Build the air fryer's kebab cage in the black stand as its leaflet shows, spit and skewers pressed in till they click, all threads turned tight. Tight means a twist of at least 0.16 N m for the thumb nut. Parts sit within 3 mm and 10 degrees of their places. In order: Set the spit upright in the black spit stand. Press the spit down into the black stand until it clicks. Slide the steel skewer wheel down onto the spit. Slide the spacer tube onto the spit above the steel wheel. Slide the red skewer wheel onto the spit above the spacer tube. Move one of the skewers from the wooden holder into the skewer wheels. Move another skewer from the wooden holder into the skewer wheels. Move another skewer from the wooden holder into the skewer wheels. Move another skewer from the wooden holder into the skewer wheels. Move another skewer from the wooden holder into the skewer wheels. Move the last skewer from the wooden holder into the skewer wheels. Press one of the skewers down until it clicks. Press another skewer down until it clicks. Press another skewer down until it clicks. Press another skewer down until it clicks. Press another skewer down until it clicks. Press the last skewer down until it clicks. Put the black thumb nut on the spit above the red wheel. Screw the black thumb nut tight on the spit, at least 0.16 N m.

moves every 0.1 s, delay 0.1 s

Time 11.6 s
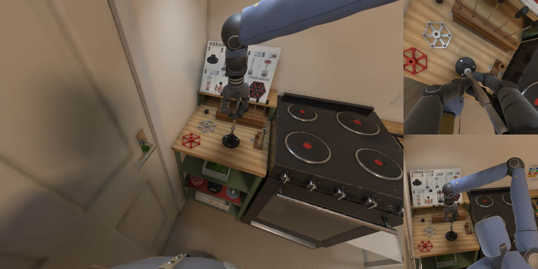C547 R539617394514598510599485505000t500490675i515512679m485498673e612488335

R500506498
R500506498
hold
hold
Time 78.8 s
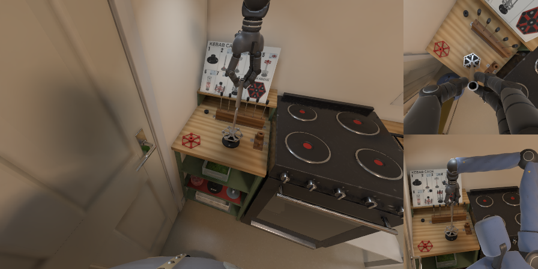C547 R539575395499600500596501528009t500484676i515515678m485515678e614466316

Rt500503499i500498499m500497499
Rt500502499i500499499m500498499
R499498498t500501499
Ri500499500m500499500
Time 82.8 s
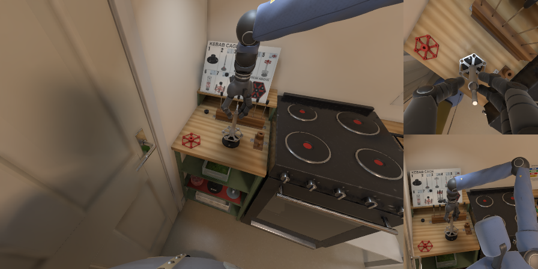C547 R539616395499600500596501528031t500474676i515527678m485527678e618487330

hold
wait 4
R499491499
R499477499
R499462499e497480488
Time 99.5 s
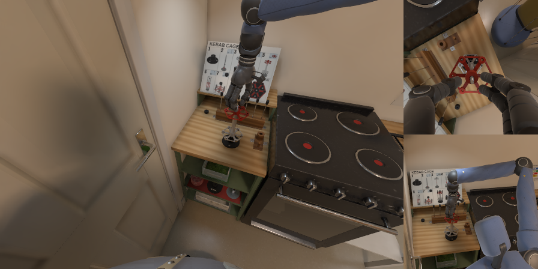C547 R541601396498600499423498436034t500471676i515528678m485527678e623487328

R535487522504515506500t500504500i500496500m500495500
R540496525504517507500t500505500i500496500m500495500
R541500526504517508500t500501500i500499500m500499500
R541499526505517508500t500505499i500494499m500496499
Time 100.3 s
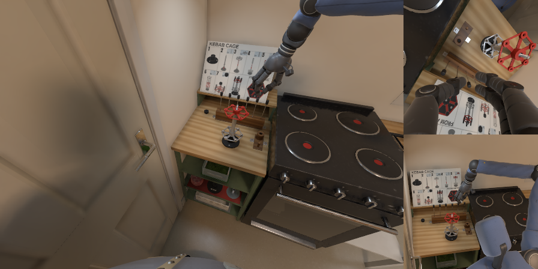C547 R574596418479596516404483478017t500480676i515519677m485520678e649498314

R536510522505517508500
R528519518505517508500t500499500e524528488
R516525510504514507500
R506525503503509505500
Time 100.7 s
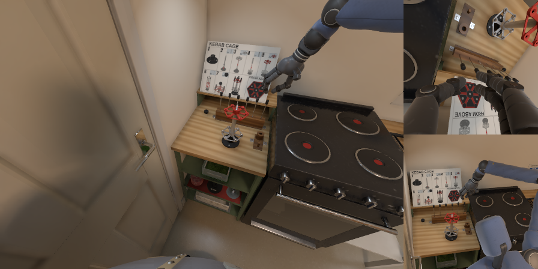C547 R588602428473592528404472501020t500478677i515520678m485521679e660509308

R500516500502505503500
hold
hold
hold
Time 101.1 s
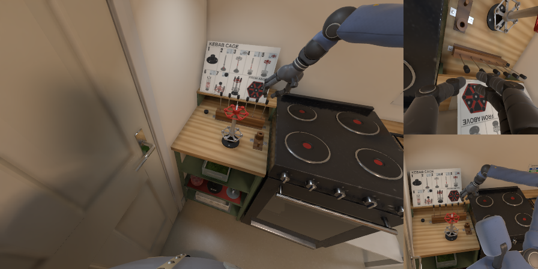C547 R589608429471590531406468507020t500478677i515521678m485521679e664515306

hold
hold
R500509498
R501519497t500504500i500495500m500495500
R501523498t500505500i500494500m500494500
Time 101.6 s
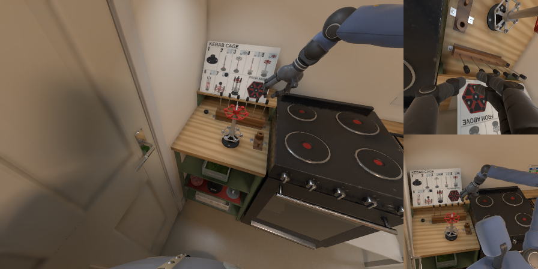C547 R589609428471590531406468506020t500478677i515521678m485521679e665516306

R500518499t500505500i500494500m500494500
R499510499t500505500i500494500m500494500
Rt500505500i500494500m500494500
R499498498t500502500i500497499m500494499
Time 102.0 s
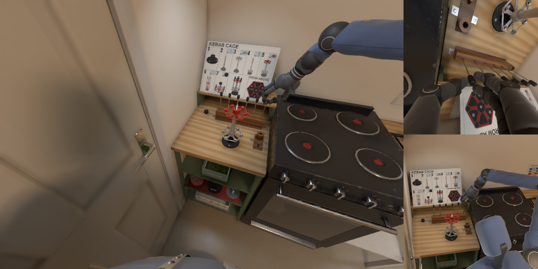C547 R590618428471591531406468506009t500484677i515514679m485514679e666520306

Rt500505498i500494498m500495498
Rt500518492i500485493m500488494
Rt500528484i500476488m500480489
R498496500t500530482i500473486m500480489
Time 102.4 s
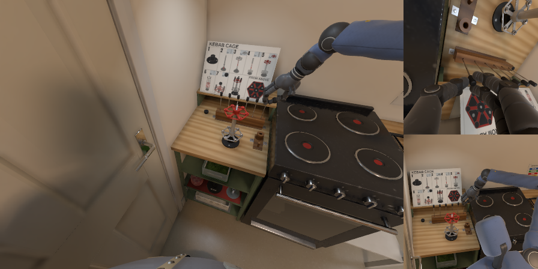C547 R590618428471590531406468506001t500486676i515513679m485507677e666520306

R498485500t500529482i500471485m500486493e498492499
R499473499t500529483i500470485m500491496
R499462499m500492497
R499457499500499500500
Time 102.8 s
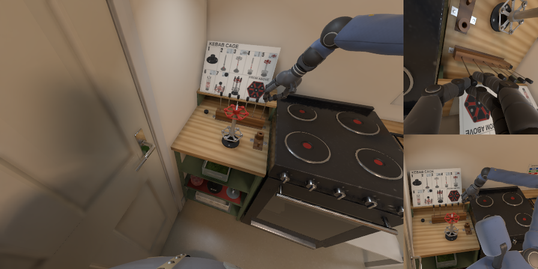C547 R590612428471590531406467506000t500489675i515513678m485499673e665517305

R499451500500496499500e493477497
R499449500499494499500t500527484m500486492
R498446500499492499500
R498447500499491499500
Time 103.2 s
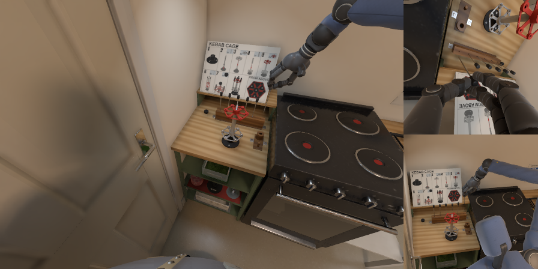C547 R590593428470591530405468502000t500490675i515513679m485500674e663508304

R497447500499491499500e483472503
R494447498499490499500e480470504
R484450496499488499500e478472507
R476456493498486499500e476475510
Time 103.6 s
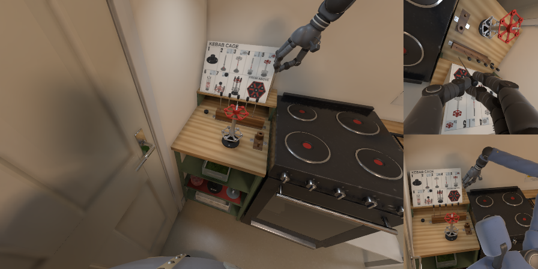C547 R589571428467591524406469489000t500490675i515513679m485499673e657496303

R466465491498484500500e475478511
R458475489499483501500
R453486487499482501500
R450493486499482501500
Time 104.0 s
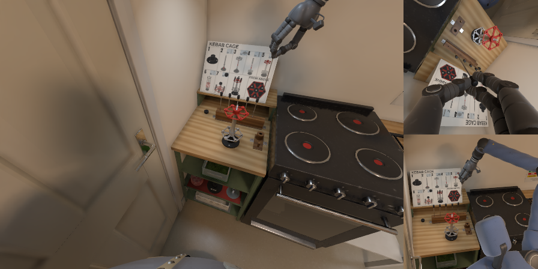C547 R576556424463591515410469468000t500490675i515513679m485499673e648486307

R449497486499483501500
R449498486499484502500e477494517
R449499486499484502500
R452499486499484502500t500526485i500469484
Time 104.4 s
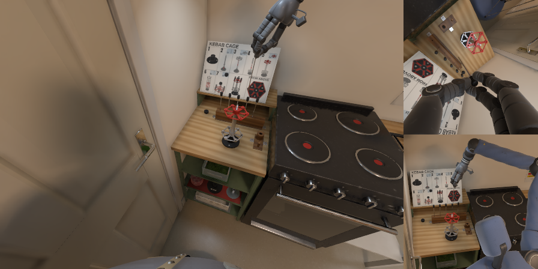C547 R555554418459591504422467447000t500490675i515513679m485499673e638482313

R460499489499487501500
R471499492499491501500
R484498495500495501500
R495498497500498501500
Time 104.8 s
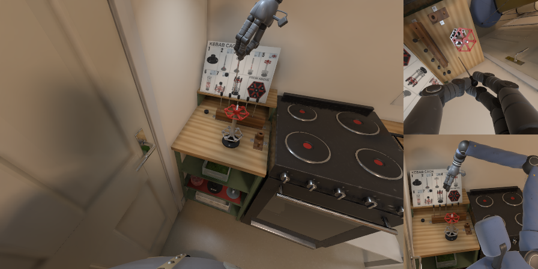C547 R539554413458591494434465434000t500490675i515513679m485499673e630480318

R499498498
hold
hold
hold
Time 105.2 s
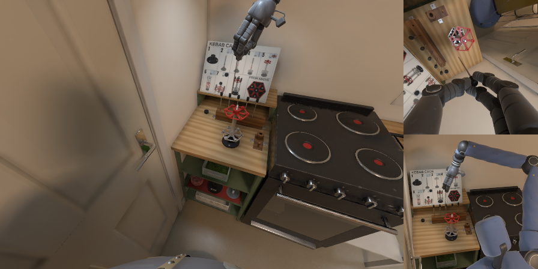C547 R537554413457590494435465433000t500490675i515513679m485499673e629480319

hold
R498498499
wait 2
R498499499
hold
Rt500526486i500468483
hold
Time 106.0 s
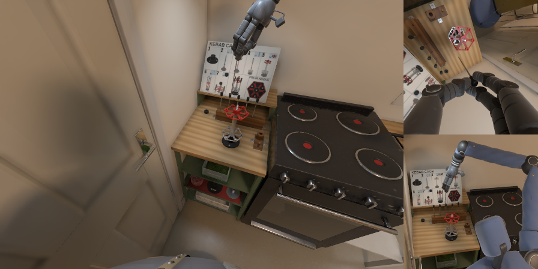C547 R537554413457590494435465433000t500490675i515513679m485499673e629480319

hold
hold
hold
R503506491499500499500
R506514485499500498500
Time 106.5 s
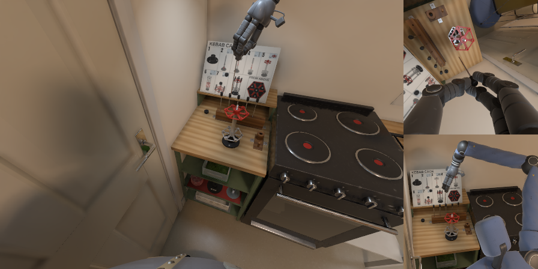C547 R537555413457590494435465433000t500490675i515513679m485499673e629480319

R506519488
R502520494500500499500e506508502
R499513498
hold
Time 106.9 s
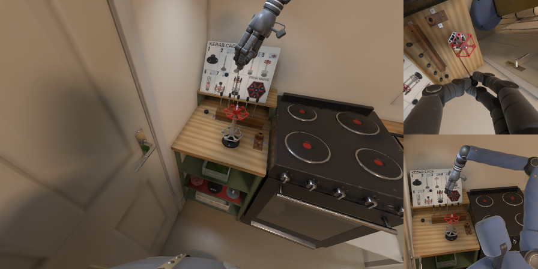C547 R539563409459591493434465433000t500490675i515513679m485499673e633483318

R498499498
hold
hold
hold
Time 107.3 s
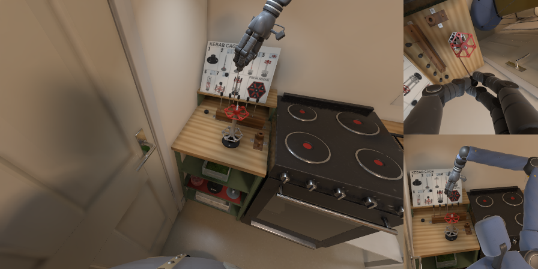C547 R540563409459591493434465433000t500490675i515513679m485499673e634484318

R499499499
R499499499
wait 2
R499503499t500525486i500467482
R499507499
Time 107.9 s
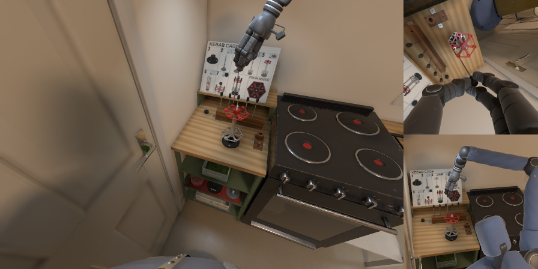C547 R540564409459591493434465433000t500490675i515513679m485499673e634484318

R499509499
R499507499
R499504499
hold
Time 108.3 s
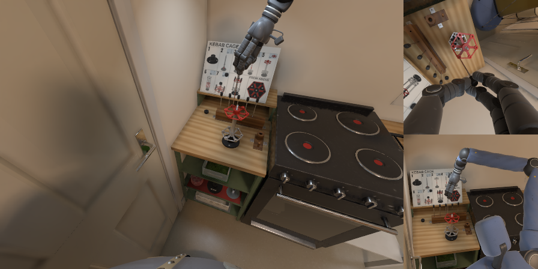C547 R540568409459591493434465433000t500490675i515513678m485499673e634486319

hold
hold
R498513499
R498530499
R499545499499500500500
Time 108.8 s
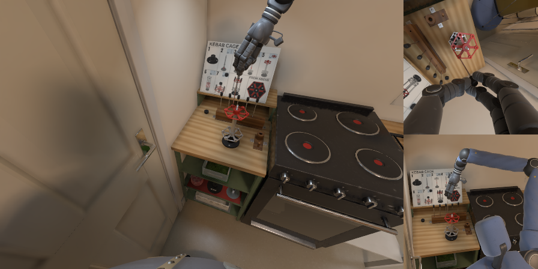C547 R540570409459591493434466433000t500490675i515513678m485499673e635487319

R499550499e508527511
R499544498e506523509
R498532498e506519506
R498516498
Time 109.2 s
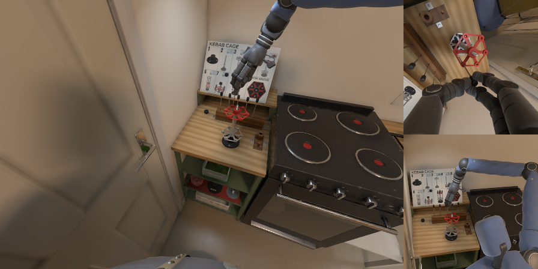C547 R540590409459591492434465433000t500490675i515513678m485499673e638497323

hold
hold
hold
R499508499
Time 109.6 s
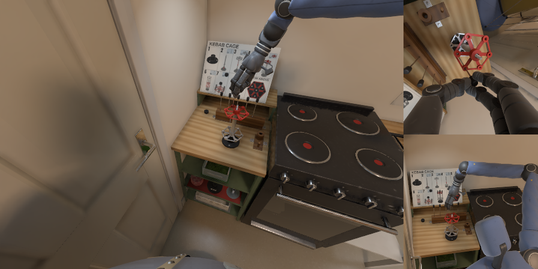C547 R540594409459591492434465433000t500490675i515513678m485499673e639500324

R500516500
R500519500
R499517499
R498516498
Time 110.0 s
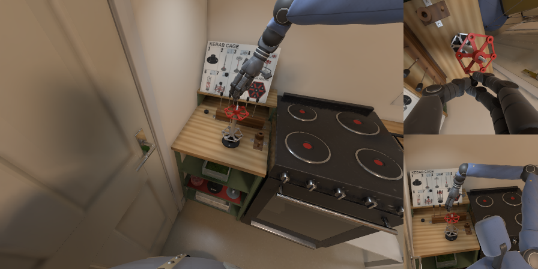C547 R540600409459591492434465433000t500490675i515513678m485499673e639503326

R498513498
R499507499t500525487i500467481
R499502499
hold
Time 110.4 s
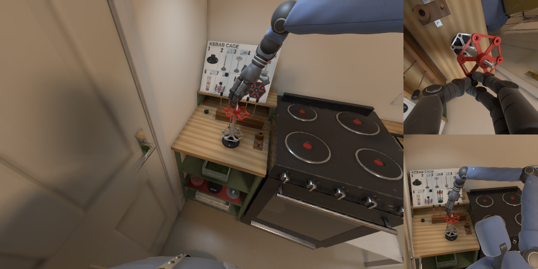C547 R540606409459591492434465433000t500490675i515513678m485499673e640507327

hold
Rt500513494i500482492m500493497
Rt500500499i500499500m500499500
Rt500499500i500501500m500501500
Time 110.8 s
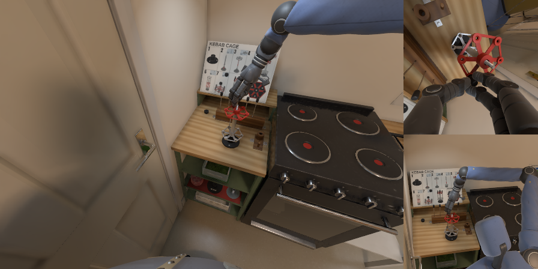C547 R540606409459591492434465433000t500489675i515513679m485499674e640507327

Rt500498500i500502500m500503500
Rt500497500i500503499m500504500
Rt500492500i500506499m500514502
Rt500492501i500507499m500521504
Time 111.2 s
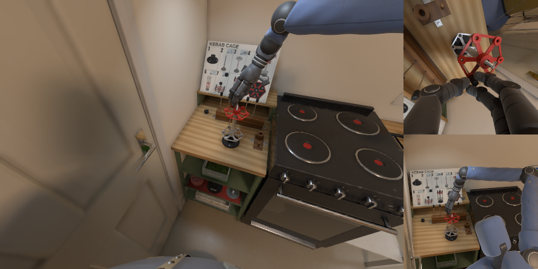C547 R540606409459591492434465433000t500486676i515517679m485501673e640507327

Ri500506499m500524505
Ri500502499m500521504
Rt500498500i500499500m500505502
R499492499i500498500m500498500
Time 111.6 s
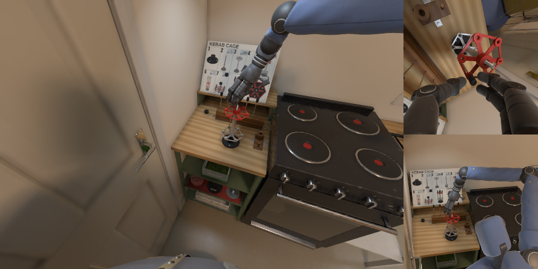C547 R540606409459591492434465433023t500479676i515523678m485526678e640507327

R499479499t500499500m500494500e497489497
R504473503501504500500e501487493
R515477509501510499500i500499500m500498500
R526487514501515499500
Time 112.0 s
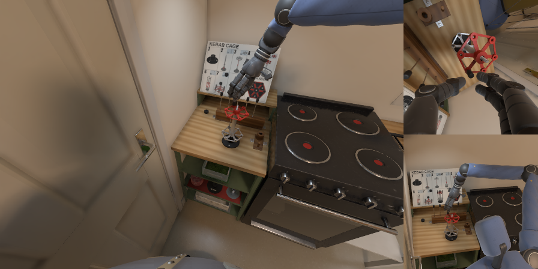C547 R542598410459591495432466436021t500478676i515521678m485521678e640503325

R531495518501518499500
R533499520501519499500
R532499519501519499500
R531499518502519499500
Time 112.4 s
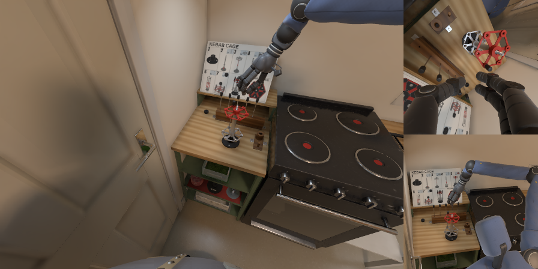C547 R555597419460591506417467455021t500478676i515521678m485521678e647505320

R531498519502518499500e511506492
R531498519502518499500e509504493
R531499519502519498500
R528507516502519499500
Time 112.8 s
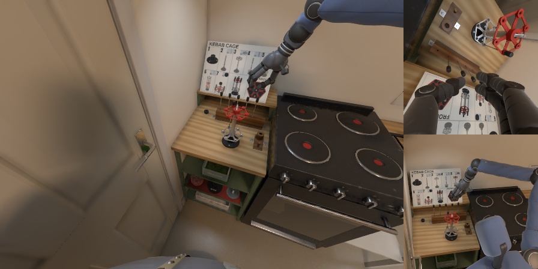C547 R569596428464592518408468479021t500478676i515521678m485521678e652507316

R522516513502518500500
R515523508502516500500
R506525503502513500500
R500518500502508500500
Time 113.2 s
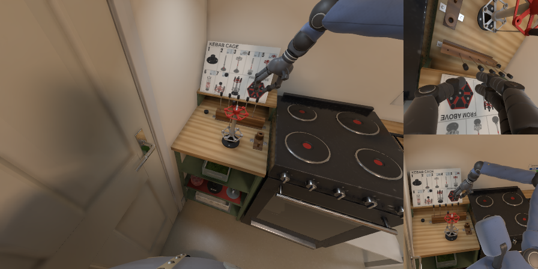C547 R578604433470591528405468502021t500478676i515521678m485521678e657513314

R498508499501504500500
hold
hold
hold
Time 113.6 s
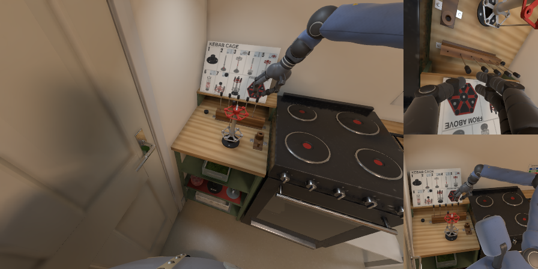C547 R578608433471591531406468507021t500478676i515521678m485521678e658516314

R499508498e500503501
R499518498t500504500i500497500m500496500
R498522498i500496500m500495500
R499519499t500504500i500496500m500495500
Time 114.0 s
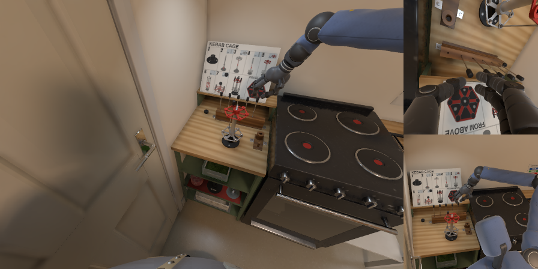C547 R578613433471591531406468507017t500480676i515519678m485519678e658517314

R499511499t500504500i500496500m500495500
Rt500504500i500496500m500495500
Rt500504500i500496500m500495500
Rt500499500i500501500m500495500
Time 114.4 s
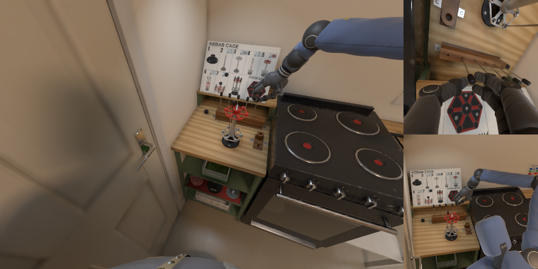C547 R578618433471591531406468507008t500484677i515516678m485513678e659520315

R499498499i500501500m500495500
Rt500507497i500494498m500496498
Rt500520492i500484494m500488494
Rt500530485i500476489m500481489
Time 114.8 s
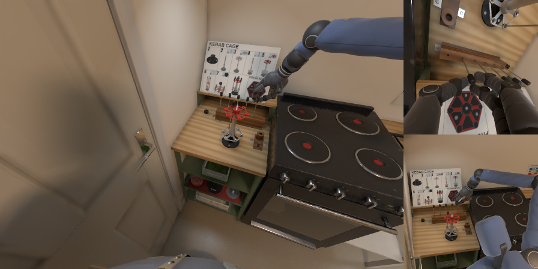C547 R578618433471591531406468507004t500485676i515515678m485507677e659520315

R499491499t500529483i500473487m500481489
R499477499i500471486m500486492
R499464499t500527484e497484497
R499456499t500526485m500488494e495480497
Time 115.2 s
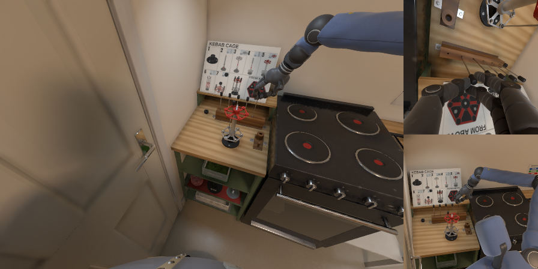C547 R578612433471591531406468507000t500490675i515516678m485499673e659519314

R498451500e495480496
R498447500499501500500e493478496
R498444500e492476496
R498444499499502500500e491475496
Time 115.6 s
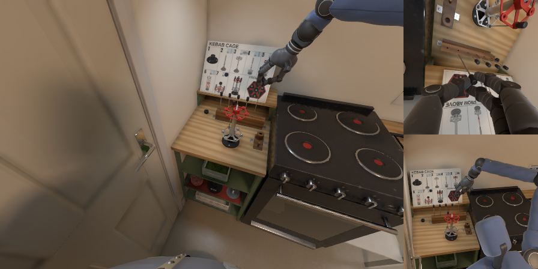C547 R578591433471591531406467508000t500490675i515516678m485499673e657509312

R498445497e491475495
R496445493500502500500e492477494
R491447486500502500500e495479491
R486454475499503501500e499482488
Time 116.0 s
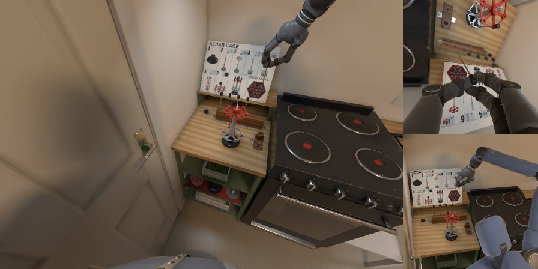C547 R578567431472590532406467511000t500490675i515516678m485499673e654498308

R481464465499503501500e504486485
R477476457499503501500e509492483
R475487453498503501500e511496483
R474494452498503501500
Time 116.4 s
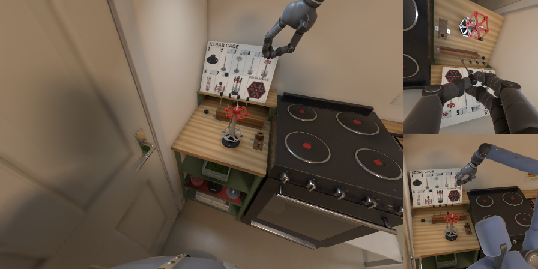C547 R570555416472590532407466515000t500490675i515516678m485499673e656491301

R477498456499503500500
R481500465499502500500
R487500477
R493499490499500501500
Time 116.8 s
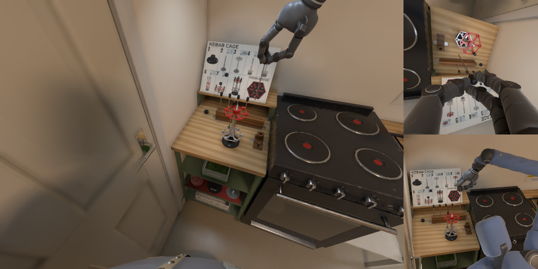C547 R561554399473591533408466519000t500490675i515516678m485499673e660490296

hold
R499500499i500470485m500488493
hold
R494500501e498499502
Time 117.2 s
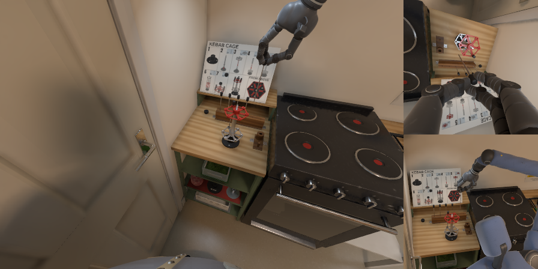C547 R561554398472591532408465520000t500490675i515516678m485499673e660491295

R486502507
R481507511
R479512512501500500500
R484516509
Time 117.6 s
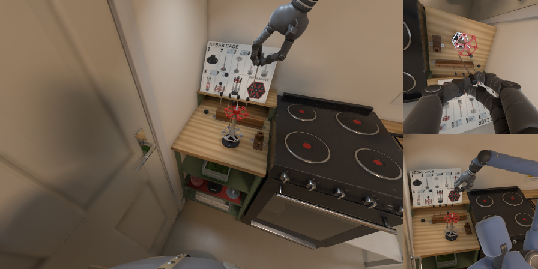C547 R555557402472591532408465520000t500490675i515516678m485499673e657490299

R492518503501500500500
R498514499
hold
hold
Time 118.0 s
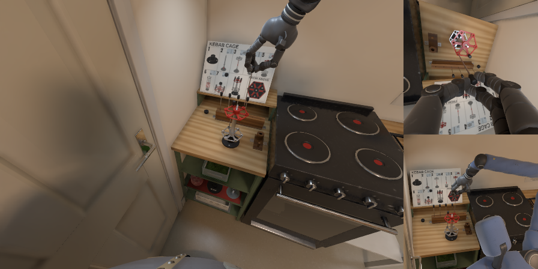C547 R553564403472590532408465519000t500490675i515516678m485499673e656493303

R497498499
Rt500525486i500469485
hold
hold
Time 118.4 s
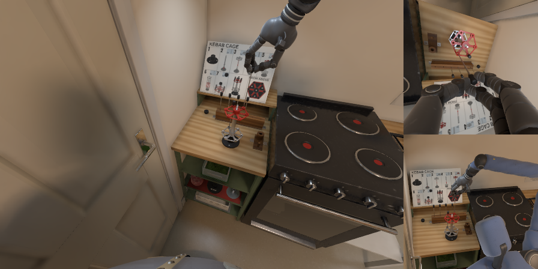C547 R552564403472590533408465519000t500490675i515516678m485499673e656493303

R499499499501500499500
R498501499e500499499
R498507499
R498511499
R499509499
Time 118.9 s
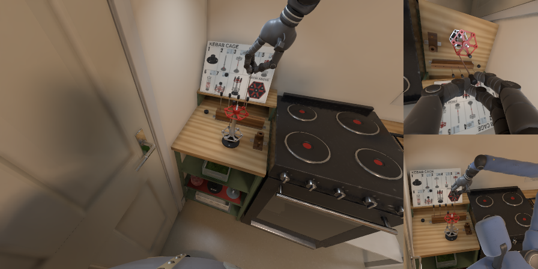C547 R552565404473590533408465519000t500490675i515516678m485499673e656493303

hold
hold
hold
hold
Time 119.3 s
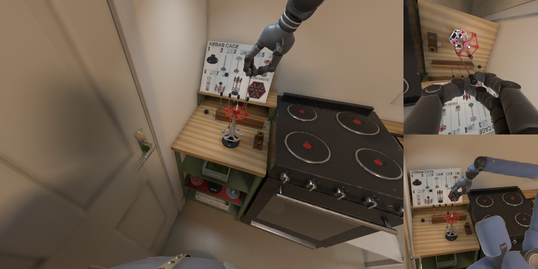C547 R552568404473590533408465519000t500490675i515516678m485499673e656494303

R499514499
R499530499
R499544499e507523507
R499549499e507524507
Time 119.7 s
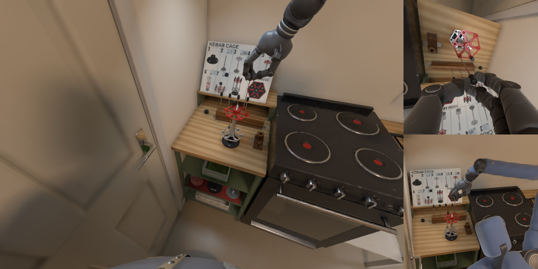C547 R552574404473590533408466519000t500490675i515516678m485499673e657498305

R499544498e507523507
R499533498e506519505
R498517498
R498505498
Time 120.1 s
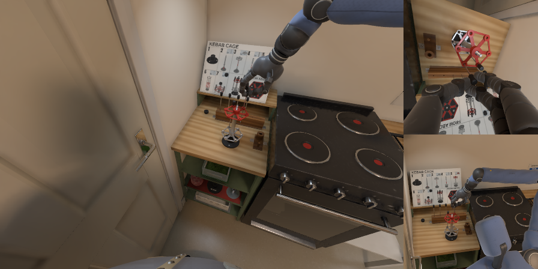C547 R552593403473590533408465519000t500490675i515516678m485499673e659506307

Rt500525487i500468484
hold
hold
hold
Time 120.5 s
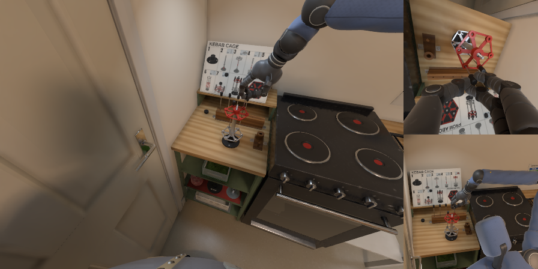C547 R552594403473590533408465519000t500489675i515515678m485499673e659506308

R499507500
R498515500
R498519500
R498517499
